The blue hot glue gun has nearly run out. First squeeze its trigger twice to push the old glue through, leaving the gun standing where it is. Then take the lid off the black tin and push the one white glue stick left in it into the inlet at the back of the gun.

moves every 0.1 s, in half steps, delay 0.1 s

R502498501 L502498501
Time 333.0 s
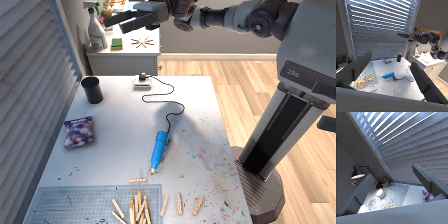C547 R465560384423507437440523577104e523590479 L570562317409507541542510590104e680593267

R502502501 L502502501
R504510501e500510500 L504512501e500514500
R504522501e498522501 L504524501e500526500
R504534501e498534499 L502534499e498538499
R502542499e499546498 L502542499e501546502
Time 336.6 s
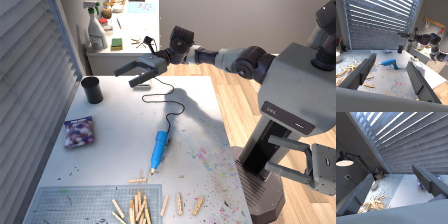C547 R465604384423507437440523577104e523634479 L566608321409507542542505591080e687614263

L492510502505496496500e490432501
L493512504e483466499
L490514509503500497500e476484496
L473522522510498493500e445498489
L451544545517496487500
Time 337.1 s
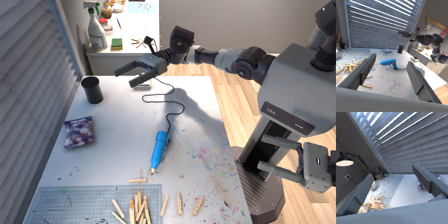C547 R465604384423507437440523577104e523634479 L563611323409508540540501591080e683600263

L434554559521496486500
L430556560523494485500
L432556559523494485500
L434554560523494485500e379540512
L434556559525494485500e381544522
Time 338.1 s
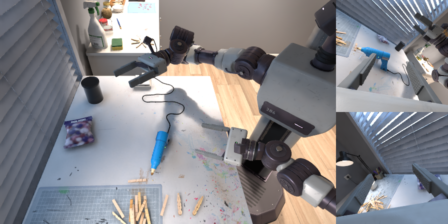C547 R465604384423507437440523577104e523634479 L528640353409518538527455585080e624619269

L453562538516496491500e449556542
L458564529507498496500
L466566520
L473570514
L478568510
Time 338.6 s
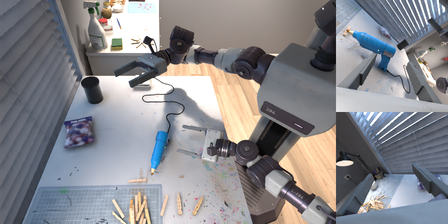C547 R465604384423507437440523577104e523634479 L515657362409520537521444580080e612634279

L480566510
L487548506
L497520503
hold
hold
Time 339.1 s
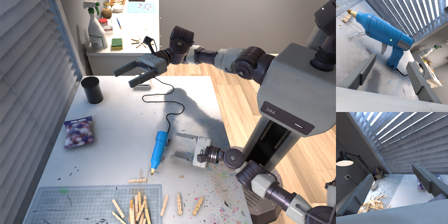C547 R465604384423507437440523577104e523634479 L510671365409520537521444580080e611645285

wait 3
L504496499
hold
hold
L502498499
hold
L487502506500502500500e483490507
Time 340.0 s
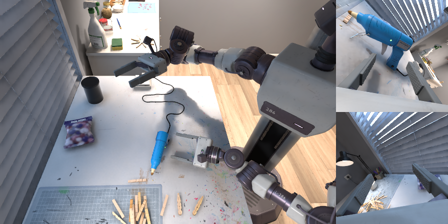C547 R465604384423507437440523577104e523634479 L510670364409520537521444580080e611645285

L466508512500504500500
L455512517
L457512518500502500500
L465510516
L468506513500500500496
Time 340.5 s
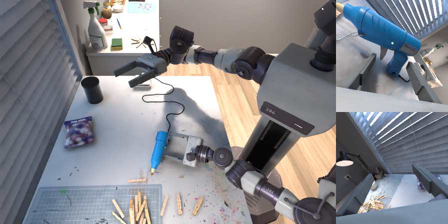C547 R465604384423507437440523577104e523634479 L499673368410520539522444580080e603645292

L478506510
L490506509
L500504506
hold
hold
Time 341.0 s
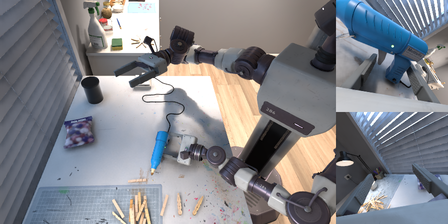C547 R465604384423507437440523577104e523634479 L496674370410520539522444580076e601645294

L503504503500502500491
hold
hold
hold
L504502499501500498490
L504500501501500498490
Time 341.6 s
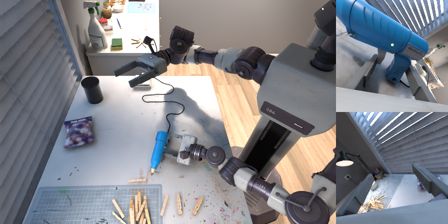C547 R465604384423507437440523577104e523634479 L496675370410519539523445580068e601646295

L505498503500500500490
L505498503500500500490
L505498503500500500490
L505498503500500500490
L504498501498500501490
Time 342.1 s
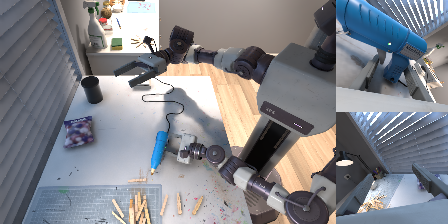C547 R465604384423507437440523577104e523633479 L496674371410520540523444579059e601646295

L504500501498500501490
L504500499498500501490
L501500498498500499510
L500502494
L500500492499498502508
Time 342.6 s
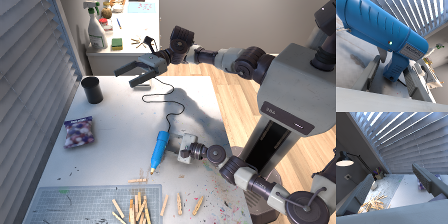C547 R465604384423507437440523577104e523634479 L497674371410520540522444580068e601646295

L502498491501498502500
L503500495500500500500
R502498499
hold
L502504499
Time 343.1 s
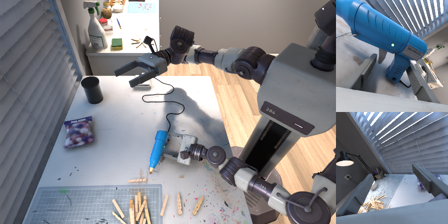C547 R465604384423507437440523577104e523634479 L496674370410520539523444580076e601646294

L502504499500500500491
hold
L502504499499500498500
L502504499
L502502499499498498490
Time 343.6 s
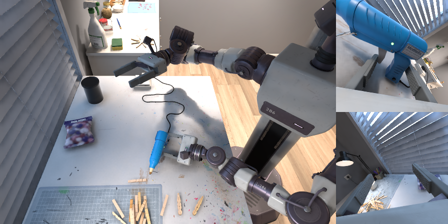C547 R465604384423507437440523577104e523634479 L496674370410519540523444580068e601646295

L502502501499498498490
L503500503500500500490
L503498503498500501490
L505500503498500499490
L505500503498500499490
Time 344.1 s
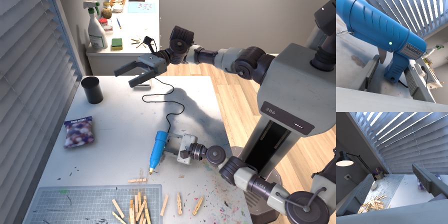C547 R465604384423507437440523577104e523634479 L496674371410519539523443579061e601646295

L504500501498500501490
L502500499498500501490
L502502499498500501490
L502502499498500501490
L504502499498500501512
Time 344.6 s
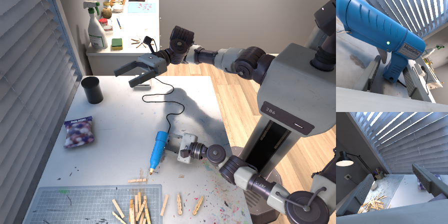C547 R465604384423507437440523577104e523633479 L496674371410520539522443579054e601646295

L503504495
L500504492498500501512
L500500492
hold
hold
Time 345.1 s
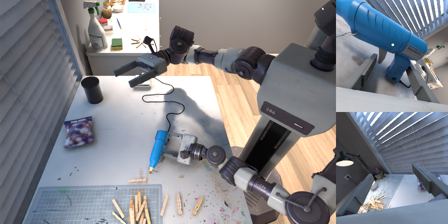C547 R465604384423507437440523577104e523633479 L496674370410520539522444580075e601646295

L501502496499500498505
R486514525507506494500 L507496494
R461538561513514486500 L516490489
R447550584517518480500 L534482486500500500500e516486475
R446552588519520480500e514488519 L548474480e527482463
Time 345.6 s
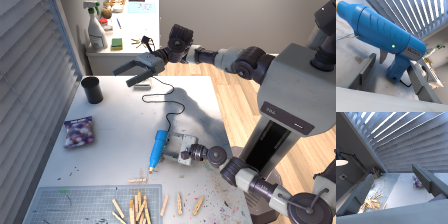C547 R461608390420514441445522580104e524634480 L497673369410520539522444580080e602645293

R448552588521520479500e516468529 L563464474e537478456
R449554590521520479500e514462527 L573454471500500500524e546474451
R448552588521520479500e510460522 L560432477e533456455
R445552591521522477500e502464514 L537408485e512432463
R447552590519522478500e492474500 L523396491e500414471
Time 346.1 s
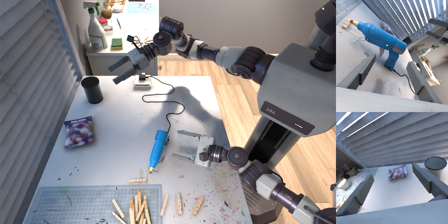C547 R446623413417538460463516592104e528628486 L512663362410520539522444580085e612638281

R449552590519520480500 L518400491e499408475
R451552589521520479500 L517410487493508498500e505394476
R451552585521520479500 L516426485482516495500e509376479
R459558566516516485500 L515440479475522493500e517370487
R466566547512512490500 L512448478473524493500
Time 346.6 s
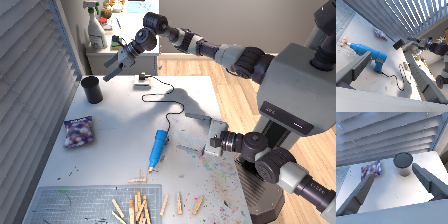C547 R432637437422560483482505598104e525622485 L517639359413524542526449582104e613611274

R473574529 L512452476471524492500
R477576509 L512452476471524492500
R488558501 L514454475473524491500
R496524499 L513454473473526491500
R501502498500500500500 L513452473471526494500
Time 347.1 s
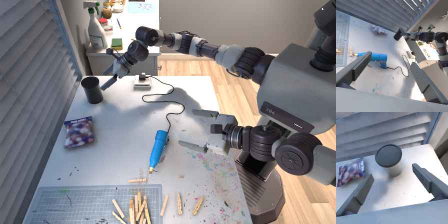C547 R425656444424564490488500599104e527625486 L520626353425542552541468585104e620585274

L513452473471524494500
L513454473473524491500
L511456474473524491500
L513456471471524492500
L513454471471524492500e495432547
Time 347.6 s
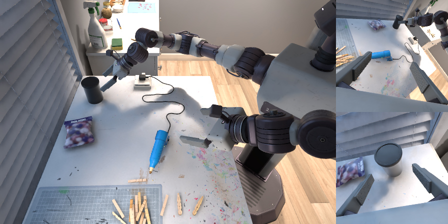C547 R425657443424564491488500599104e526625485 L522613344443562553560488579104e623564282

L513454471473524491500e492434552
L514454469473524491500
L510466478480518495500
hold
L504498499
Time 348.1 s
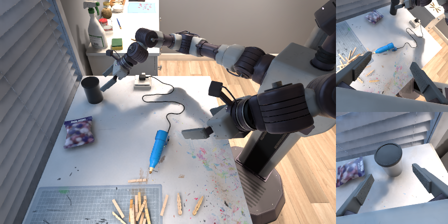C547 R424657444424564490488500599104e527625486 L525603338457576548574500567104e622551292

hold
hold
hold
hold
hold
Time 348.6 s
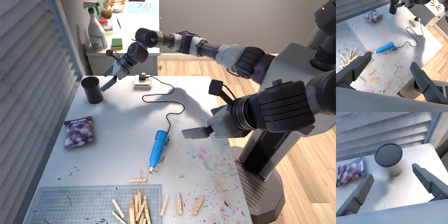C547 R425656443424564490488500599104e527624486 L525603337457576548574500567104e622551292

R504494501
R506494500 L504500501
hold
hold
R480516495 L502498501
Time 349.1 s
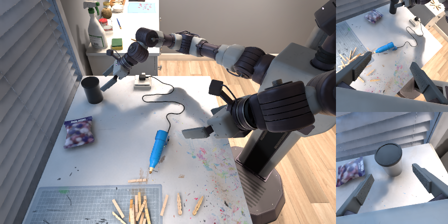C547 R425656443424564490488500599104e527625486 L525603338457576548574500567104e622551292

R460536493
R454540492
R459534493
R463528494
R467528495
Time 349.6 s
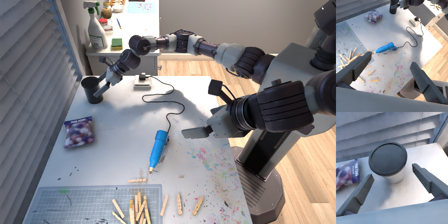C547 R415665442424565491488500599104e522620482 L525603338457576548574500567104e622551292

R468528497
R470524498
R481512499
R496502499
hold
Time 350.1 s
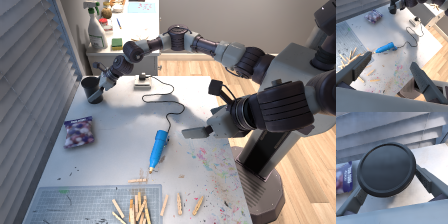C547 R407671441424565490488500599104e516613477 L525603338457576548574500567104e622551292

R504496501501500502460
hold
R504498501500500500500
hold
hold
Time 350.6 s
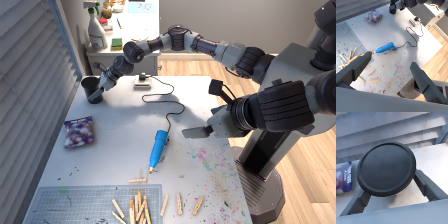C547 R407671441424564490488500599082e516613477 L525603338457576548574500567104e622551292

hold
hold
hold
hold
hold
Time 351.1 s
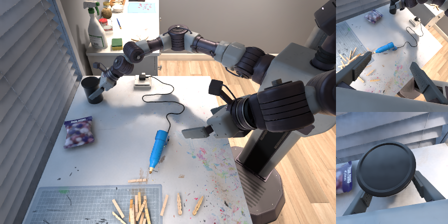C547 R407671441424564490488500599078e516613477 L525603338457576548574500567104e622551292

hold
hold
hold
hold
R504494501
hold
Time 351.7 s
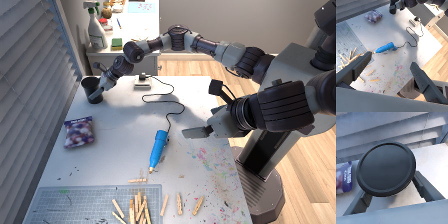C547 R407671441424564490488500599078e516613477 L525603338457576548574500567104e622551292

hold
hold
R504468501
R506438498
R515416487500494500500
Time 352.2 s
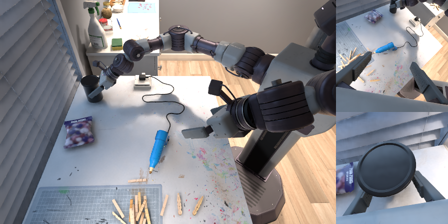C547 R407667441424564490488500599078e517613477 L525603338457576548574500567104e622551292

R528410475500488500500
R540404464500484500500
R546404458500482500500
R554412449500480500500
R561426443500476500500
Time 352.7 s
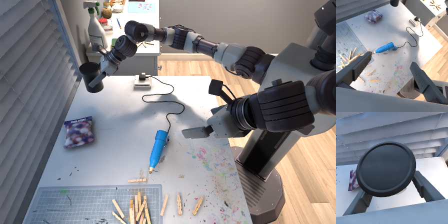C547 R416644433425564481476500597078e518614479 L525603338457576548574500567104e622551292

R569444436500470500500
R577460428499464498500
R584478422499460498500
R589490418500460500500e506504507
R596498414500458500500
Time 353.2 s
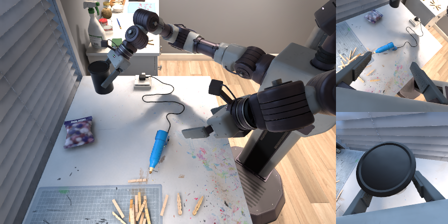C547 R434633415434564460449500586078e518615479 L525603338457576548574500567104e622551292

R598500414499458498500
R598498414499458498500
R598498414499458498500
R599498416500458500500
R599498418500458500500
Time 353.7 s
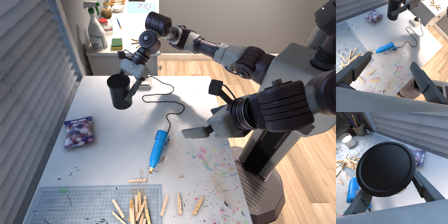C547 R458633392452564440421500562078e519615480 L525603338457576548574500567104e622551292

R600498419499458498500
R602498419499458498500
R602498419498458499500
R600498419498458499500
R600498421500458500500
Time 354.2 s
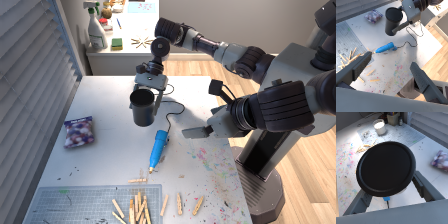C547 R483633371477564427404500530078e516610477 L525603338457576548574500567104e622551292

R603498423500458500500
R603498423499458498500e476444459
R603500425499458498500
R603500425499458498500
R597498431498462499500
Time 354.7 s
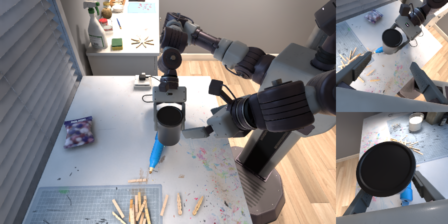C547 R508634351505565424400500493078e511595468 L525603338457576548574500567104e622551292

R563498457498476499500
R527498484
hold
R502498501500498500500
hold
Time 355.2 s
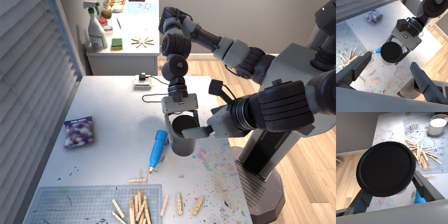C547 R518633343516564425402500479078e507588460 L525603338457576548574500567104e622551292

hold
hold
hold
R502500501
hold
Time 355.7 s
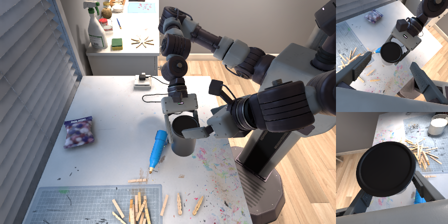C547 R518634343517564425402500478078e507587459 L525603338457576548574500567104e622551292

hold
hold
L490524515
L478548531
L474554534
L477546529
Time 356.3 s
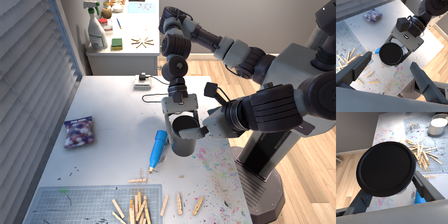C547 R518634343517564425402500478078e507587459 L522608341457576548574500567104e619554293

L480540524
L484534523
L492520515
L499506504
hold
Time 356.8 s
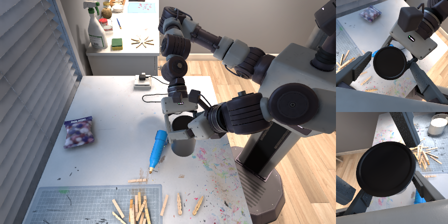C547 R518634343517564425402500478078e507587459 L517618347457576548574500567104e611558295

L504498499500500500466
hold
hold
hold
hold
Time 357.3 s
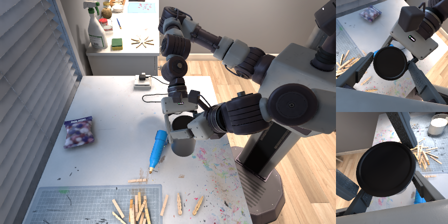C547 R518634343517564425402500478078e507587459 L516618347457577548574500567089e611558295

hold
hold
hold
hold
hold
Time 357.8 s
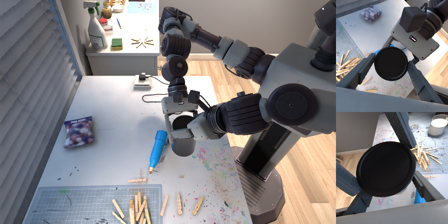C547 R518634343517564425402500478078e507587459 L516618347457577547574500567084e611559295

L505490503
L505484503
L505478503
L505474503
L505472503
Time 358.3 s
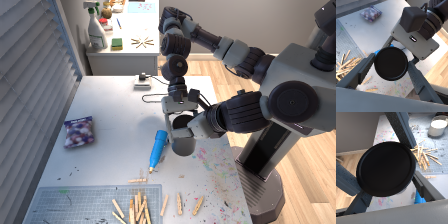C547 R518633343517563424403500478078e507587460 L516617347457577547574500568084e611558296

L504480499
L504482499
L502482501
L502488501
hold
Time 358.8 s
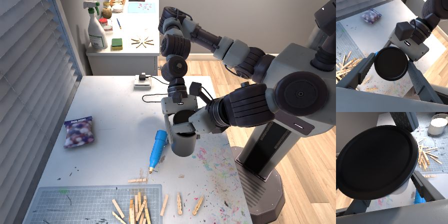C547 R518634343517564425402500478078e507587459 L516611347457577548574500567084e612555297

hold
R465498529500516500500 L524496476
R425498559500532500500 L546496456
R411496575500540500500 L555494447
R409498576501540502500 L553498452
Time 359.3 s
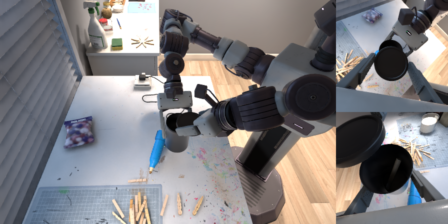C547 R510634349509564424401500489078e510592465 L520611342456576548574500567084e617555293

R409500574501540502500 L547508462
R407500575502540499500 L540522472500498500500
R407498576502540499500 L533534484500492500500
R407498576502540501500 L528544496500488500500e518510482
R408498578501540502500 L523554508499488498500
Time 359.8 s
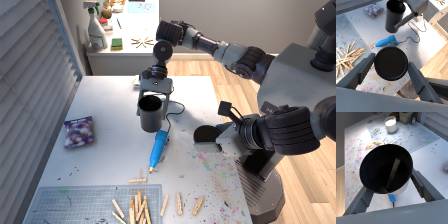C547 R486634369482564425403501524078e515608476 L531615333455576547572500569084e628557284

R410498580501540502500e513520515 L519560515500488500500
R409498580500540500500e512516511 L516568518500486500500
R410498578502540499500e505512505 L516568518500486500500
R410496578501540502500e503504503 L514568519500490500500
R409498582502540501500e503502503 L513570517500494500500
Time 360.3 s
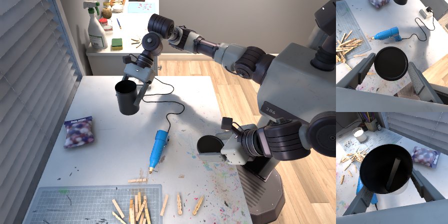C547 R461634389457564436418501557078e519616480 L536632337450577541563500577084e628562281

R412498584502540501500e500500500 L513570515500494500500
R412496584501542502500e497494497 L513570515500494500500
R412496584501542502500 L513570515500494500500
R413496581501540502500 L512570513500494500500
R417502580501540502500 L512572513500494500500
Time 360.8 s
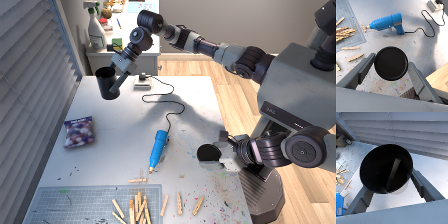C547 R438634411438564456443501582078e519615480 L538651341448577538558500581084e621571278

R426510577501540502500 L512568513
R439526571501536502500 L512564511500496500500
R453544561502530501500 L509556510500496500500e477542500
R469568551502524501500 L506546507500496500500e482532501
R483584542501520502500e513528511 L505534503
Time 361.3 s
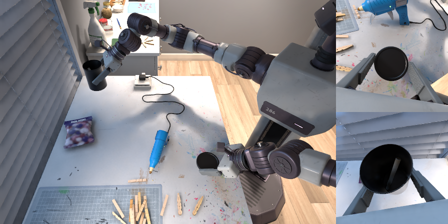C547 R420641430427565479472500596078e518614479 L541669344447577536555500584084e615584277

R493594535499518502500e520530517 L504526501
R499598532501516502500 L504526499
R502580522500510500500 L502526499
R503554512 L502526499
R503536503500502500500 L502526499
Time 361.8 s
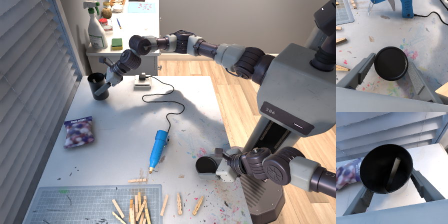C547 R417666440424565490487500599078e522622482 L541678345446577535554500584084e613592276

R504528501 L502524501
R504516499 L502514501
hold
L504504499500500500500
hold
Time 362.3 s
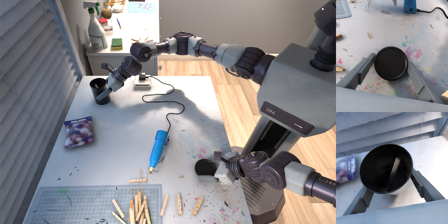C547 R417671440424564491488500599078e523623482 L541681345446576535554500584084e612595276

hold
R502496501501500502512 L504504499499500498510
L504504499499500498508
R504498499500500500500
R502498499
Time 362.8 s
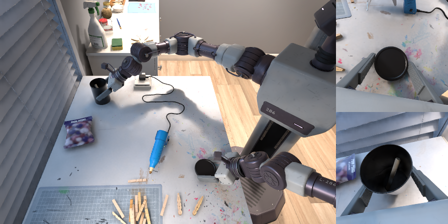C547 R417671440424564491488500599088e523623483 L541681345446576535554500584086e612595275

R502492499499500498514 L501502498
R502464499504496491500 L505482496
R504432501510494483500 L510460493500500500512
R508414500513494480500 L514438492
R511414501515494479460 L520432490e525438501
